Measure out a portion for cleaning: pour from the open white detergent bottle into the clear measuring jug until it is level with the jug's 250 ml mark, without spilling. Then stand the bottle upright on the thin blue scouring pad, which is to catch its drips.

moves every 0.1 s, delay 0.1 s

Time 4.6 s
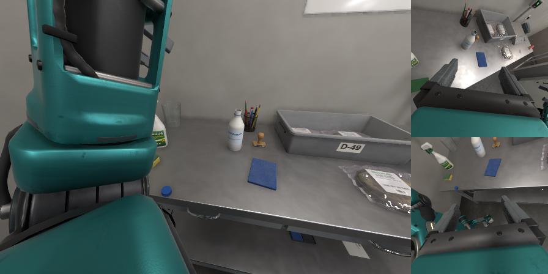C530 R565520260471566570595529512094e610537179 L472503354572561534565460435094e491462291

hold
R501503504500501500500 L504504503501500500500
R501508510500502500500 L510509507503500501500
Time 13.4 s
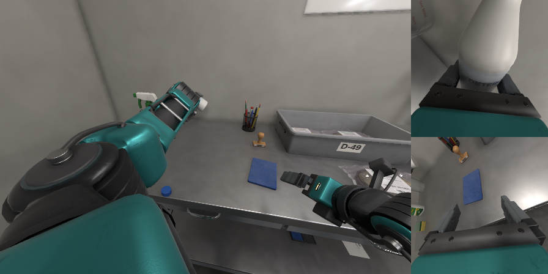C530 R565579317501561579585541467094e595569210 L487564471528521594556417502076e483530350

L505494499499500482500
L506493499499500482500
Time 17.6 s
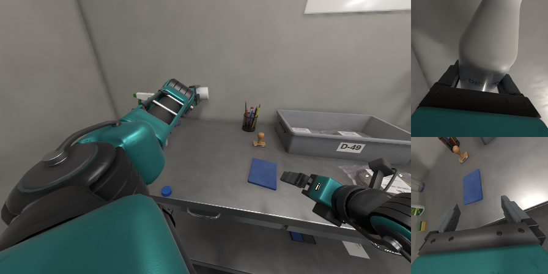C530 R565579317501561580585541467094e595569211 L490553471536502593494400505075e479528350

hold
hold
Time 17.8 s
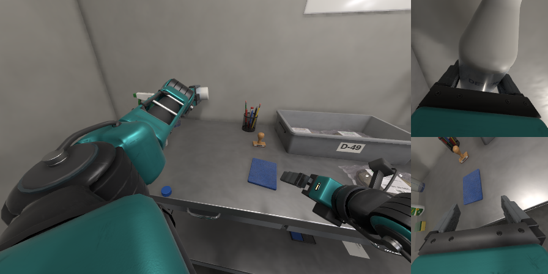C530 R565579317501561580585541467094e595569210 L490553471536502593494400505075e479528350

hold
L499497500500500498500
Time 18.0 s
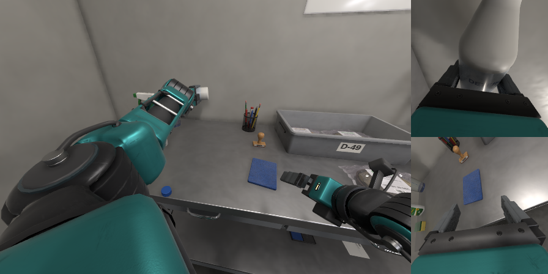C530 R565579317501561580585541467094e595569210 L490553471536502593494400505075e479528350

L499495500500500496500
L499493499500500495500
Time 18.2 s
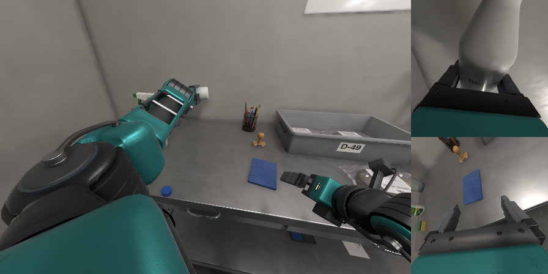C530 R565579317501561580585541467094e595569211 L489553471536502593491400505075e479528350

L499493499500500496500
L499494500500500496500
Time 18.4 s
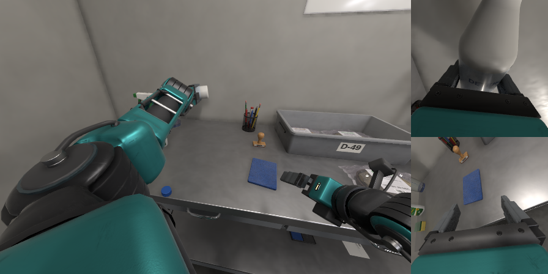C530 R565579317501561580585541467094e595569210 L489551471536500593488401505075e479527350

L499495500500500496500
hold
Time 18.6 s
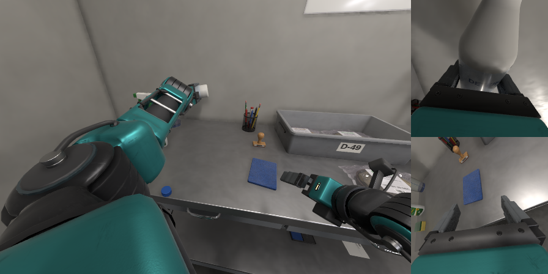C530 R565579317501561580585541467094e595569211 L489550471536499593485401505075e479527350

L500498500500500499500
hold
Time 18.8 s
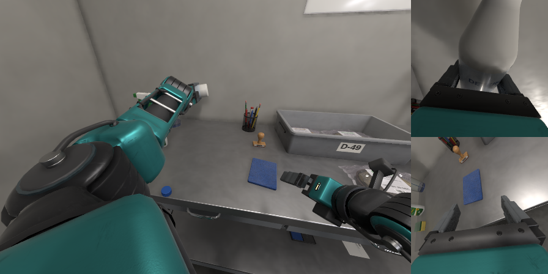C530 R565579317501561580585541467094e595569211 L489550471536499593483402505075e479527350

hold
hold
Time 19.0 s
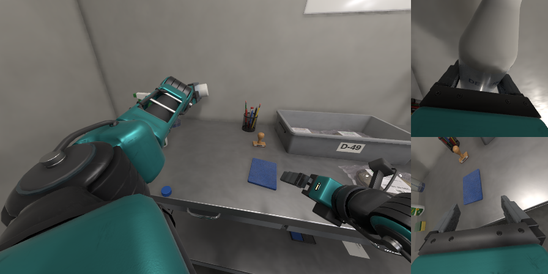C530 R565579317501561580585541467094e595569211 L489550471536499593483402505075e478527350

hold
hold
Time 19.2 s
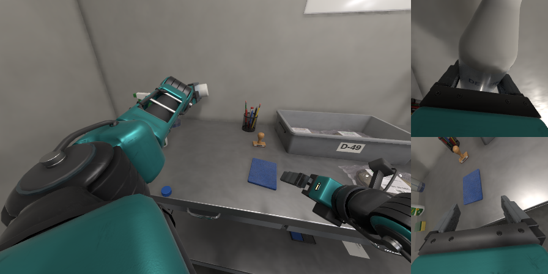C530 R565579317501561580585541467094e595569211 L489550471536499593483402505075e478527350

hold
hold
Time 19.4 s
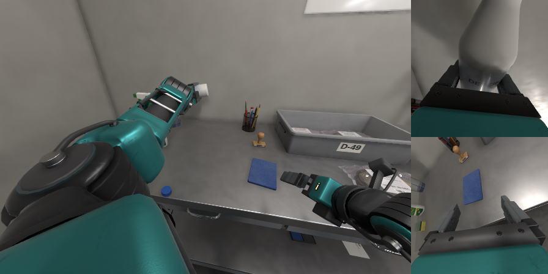C530 R565579317501561580585541467094e595569211 L489550471536499593483402505075e478527350

hold
hold
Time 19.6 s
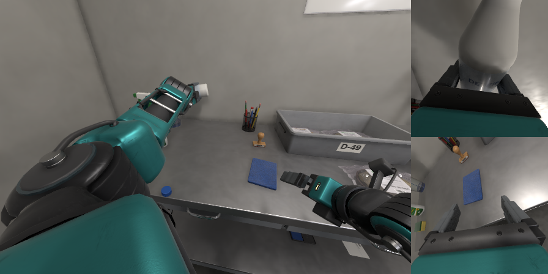C530 R565579317501561580585541467094e595569211 L489550471536499593483402505075e478527350

hold
hold
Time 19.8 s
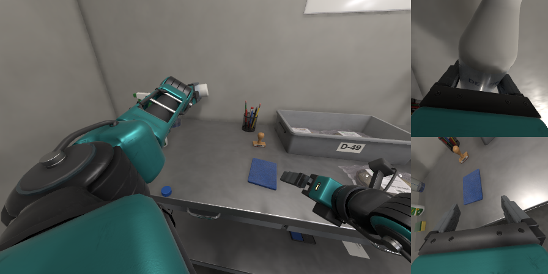C530 R565579317501561580585541467094e595569211 L489550471536499593483402505075e478527350

hold
hold
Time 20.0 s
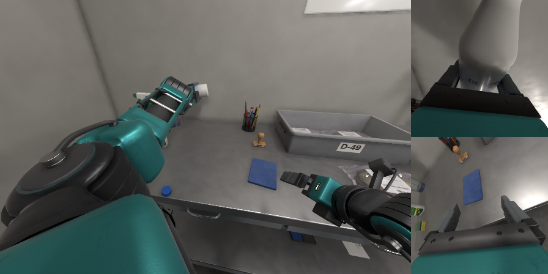C530 R565579317501561580585541467094e595569211 L489550471536499593483402505075e478527350

hold
hold
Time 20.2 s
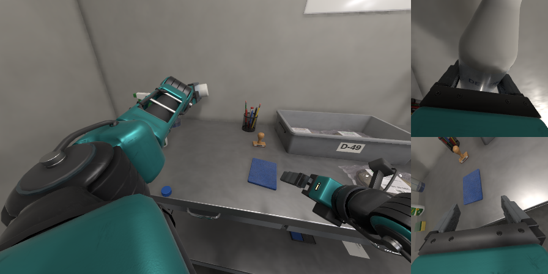C530 R565579317501561580585541467094e595569211 L489550471536499593483402505075e478527350

hold
hold
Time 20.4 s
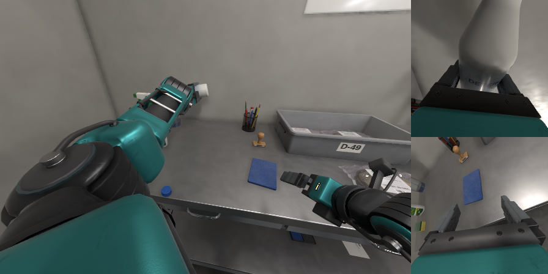C530 R565579317501561580585541467094e595569211 L489550471536499593483402505075e478527350

hold
hold
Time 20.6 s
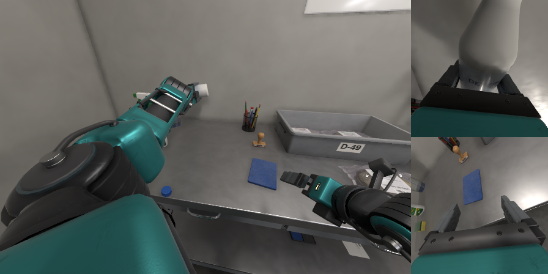C530 R565579317501561580585541467094e595569211 L489550471536499593483402505075e478527350

hold
L500501499500500502500
